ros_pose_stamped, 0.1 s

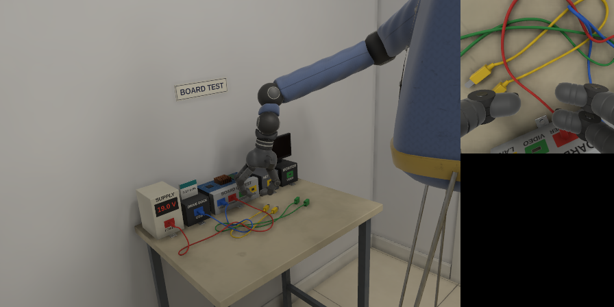R 709 -278 81, 18 16 -97, 59 77 24, 33, tips 0 -28 159, 15 27 160, -15 27 160. Base. Camera 53 648 585, 60 -74 -29, -79 -60 -10
pose: {position: {x: 0.7093, y: -0.2775, z: 0.0808}, orientation: {x: 0.320, y: 0.940, z: 0.106, w: 0.059}}
gripper: {position: 0.0327}
thumb: {thumb_x: 0.0000, thumb_y: -0.0283, thumb_z: 0.1588}
index: {index_x: 0.0152, index_y: 0.0270, index_z: 0.1602}
middle: {middle_x: -0.0152, middle_y: 0.0269, middle_z: 0.1602}
base: {forward: 0.0000, left: 0.0000, turn_left: 0.000}

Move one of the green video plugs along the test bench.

pose: {position: {x: 0.6817, y: -0.3369, z: 0.0773}, orientation: {x: 0.365, y: 0.922, z: 0.113, w: 0.062}}
gripper: {position: 0.0328}
thumb: {thumb_x: 0.0000, thumb_y: -0.0284, thumb_z: 0.1588}
index: {index_x: 0.0152, index_y: 0.0274, index_z: 0.1602}
middle: {middle_x: -0.0152, middle_y: 0.0269, middle_z: 0.1601}
